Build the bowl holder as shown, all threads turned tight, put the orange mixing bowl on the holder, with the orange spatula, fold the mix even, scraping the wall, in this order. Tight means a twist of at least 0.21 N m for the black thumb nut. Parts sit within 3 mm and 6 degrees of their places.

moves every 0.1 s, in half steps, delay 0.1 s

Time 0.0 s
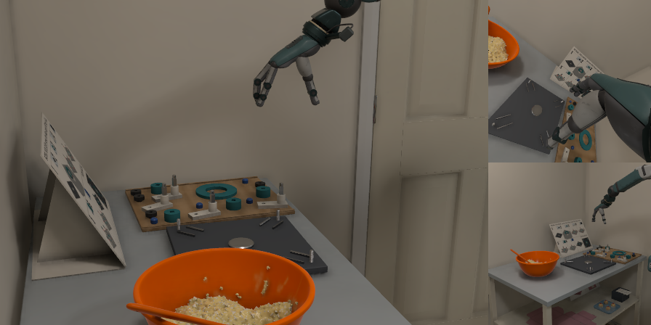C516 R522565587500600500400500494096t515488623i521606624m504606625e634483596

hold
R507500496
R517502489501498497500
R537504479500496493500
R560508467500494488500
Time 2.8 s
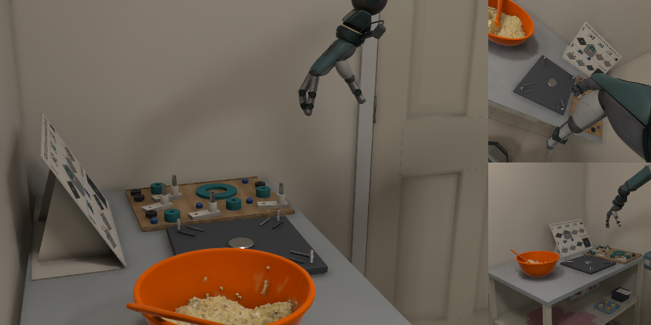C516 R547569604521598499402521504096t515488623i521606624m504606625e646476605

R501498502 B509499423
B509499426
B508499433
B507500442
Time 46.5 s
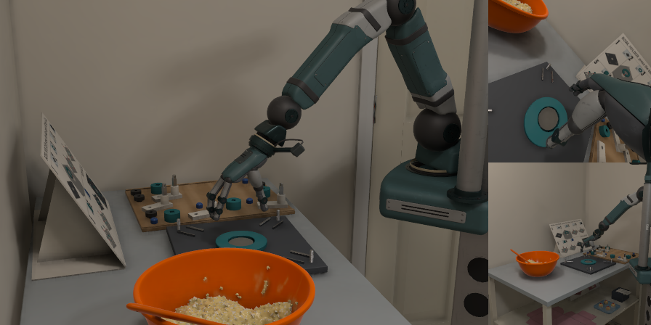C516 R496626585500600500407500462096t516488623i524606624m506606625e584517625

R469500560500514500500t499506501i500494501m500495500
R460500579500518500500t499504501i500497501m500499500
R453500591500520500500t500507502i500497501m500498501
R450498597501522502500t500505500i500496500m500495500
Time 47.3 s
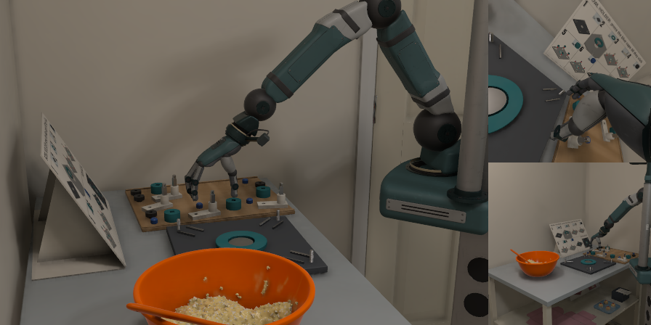C516 R480626615500600500401500486078t515499624i524591626m506593625e577519633

R449500600501518502500t500510500i500495500m500495500
R450500602501518502500t500504500i500494500m500495500
R450498602500518500500t500509500m500495500
R452500601500518500500t500504500i500495500m500495500
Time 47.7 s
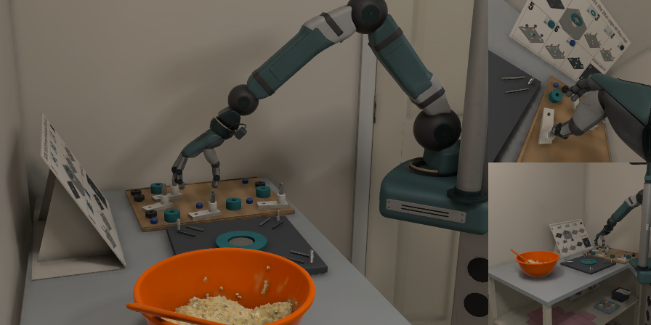C516 R469626635500600500400500500064t515508624i524586625m506587625e571523639

R451500599501516502500t500509500i500495500m500490500
R451500599501516502500t500503500i500495500m500495500
R451500599501516502500t500509500i500490500m500495500
R456506589501514502500t500503500i500495500m500495500
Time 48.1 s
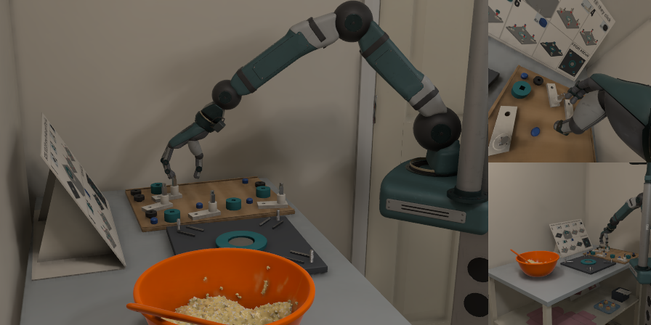C516 R459626655500600500401500512049t515515625i524580625m506578625e564529646

R466508573501510502500t500504500i500495500
R480506543t500504500i500497500m500495500
R493502519500502500500t500502500i500498500m500499500
Rt500505499i500497500m500498499
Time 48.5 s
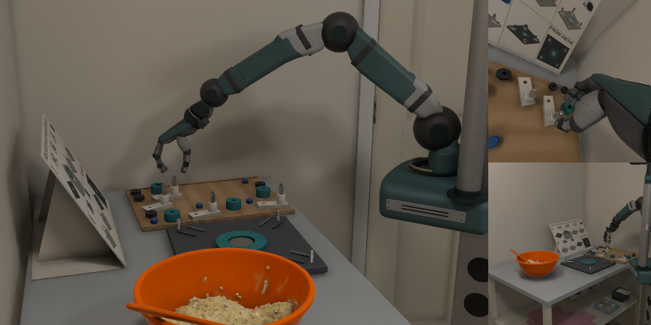C516 R452627670500600500402500520039t515519625i524573625m506573625e558535652

Rt500502500i500499500m500499500
Rt500505499i500498499m500497499
Rt500499500i500501500m500500501
Rt500499500i500501500
Rm500501500
hold
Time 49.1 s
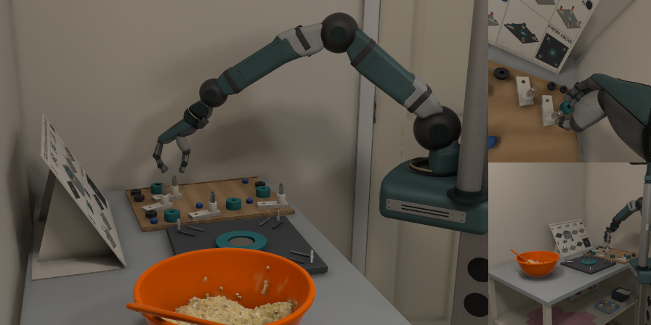C516 R452627670500600500402500520034t515523624i524571625m506571625e558535652

hold
R500508500
R500518500
R502532499
R502544499
R500548500
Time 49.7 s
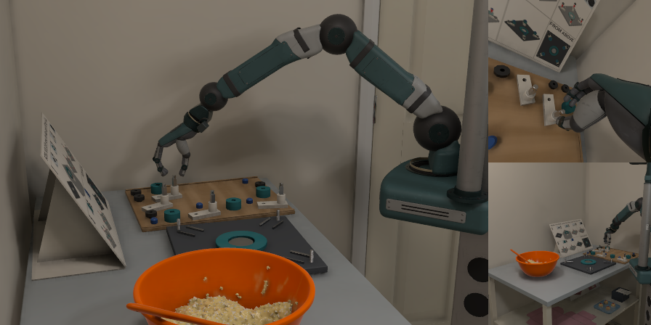C516 R452631670500600500402500520034t515523624i524571625m506571625e557537652

R501544502
R501534502
R502522499
R500512500
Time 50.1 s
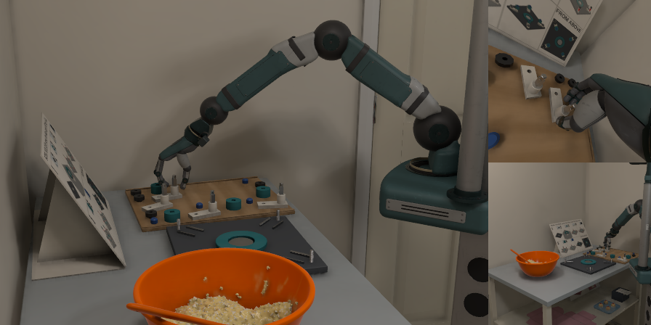C516 R452640670500600500402500520034t515523624i524571625m506571625e554540653

hold
hold
hold
Rt500505500i500496500m500496500
hold
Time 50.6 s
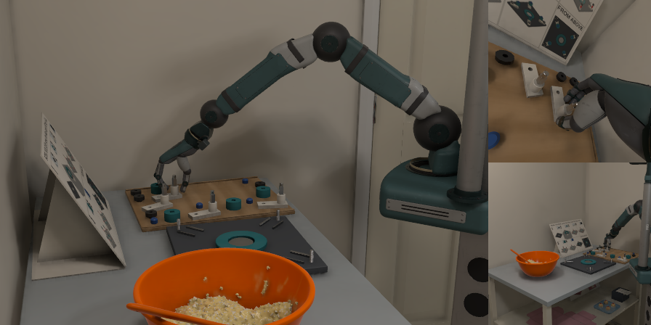C516 R452641670500600500402500520034t515523624i524571625m506571625e554541653

Ri500496500m500496500
Rt500504500i500496500m500496500
Rt500503500i500496500m500496500
Rt500504500i500496500m500496500
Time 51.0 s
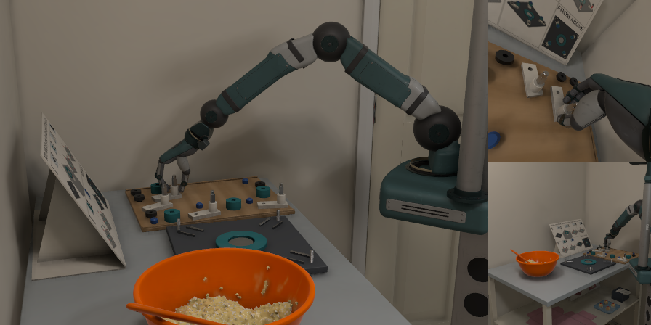C516 R452641670500600500402500520024t515528624i524567625m506567625e554541653

Rt500504500i500496500m500496500
Rt500504500i500496500m500496500
Rt500499500i500498500m500496500
Rt500502499m500500499
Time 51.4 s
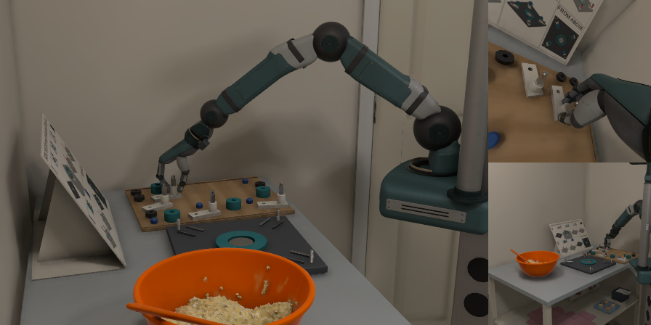C516 R452641670500600500402500520017t515531625i524562626m506562625e554541653

Rt500507498i499498499m500499499
Rt500507498m500500499
Rm500498500
Rt501505499
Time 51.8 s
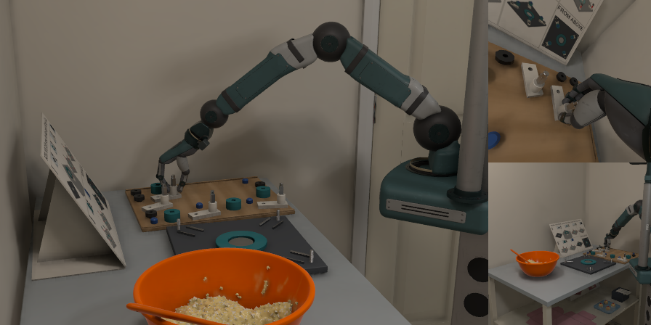C516 R452641670500600500402500520016t515532624i523563625m506562625e554541653

Ri500497499m500497499
hold
hold
R502488496
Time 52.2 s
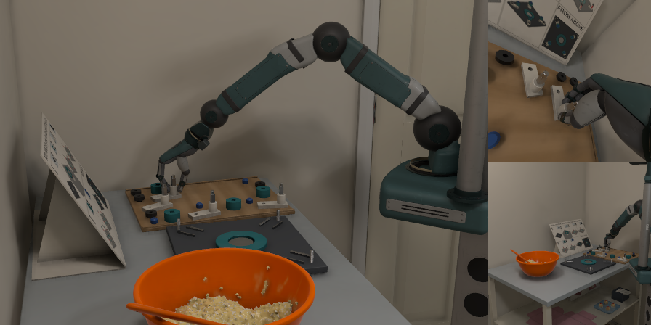C516 R452641670500600500402500520016t515531624i524562625m506562625e554541653

R504474491500498500500
R506454482
R506436475500496500500
R505424471500496500500
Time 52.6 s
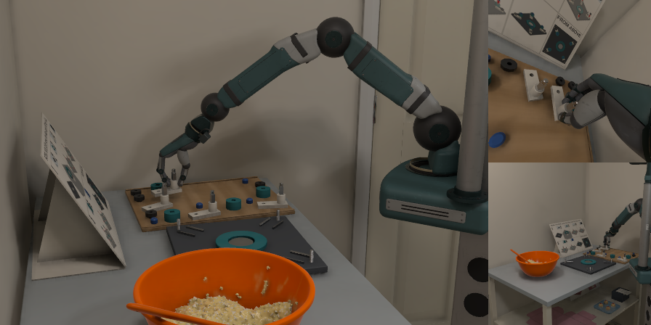C516 R453635667500600500402500519016t515531624i524562625m506562625e556538652

R507420470500494500500
R507420470500494500500
R507420470
R507422470500496500500
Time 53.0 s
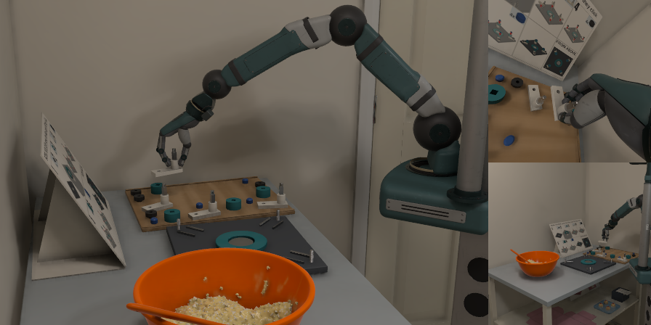C516 R454618661500600500401500515016t515531624i524562625m506562625e562531649

R507420470500494500500
R508420467500494500500
R508420467499494498500
R508424467499496498500
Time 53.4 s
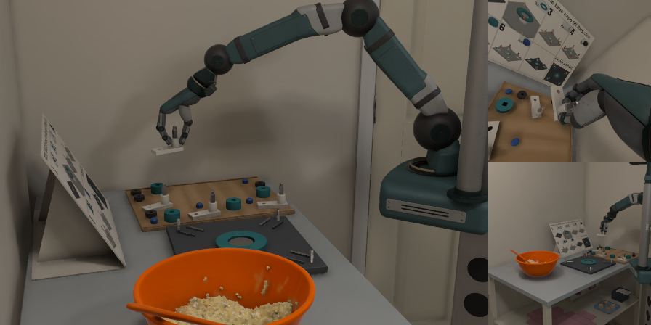C516 R456602655499600500401499511016t515531624i524562625m506562625e569525646

R508426464500494500500
R511434453500492500500
R513446442500490500500
R515462427500488500500
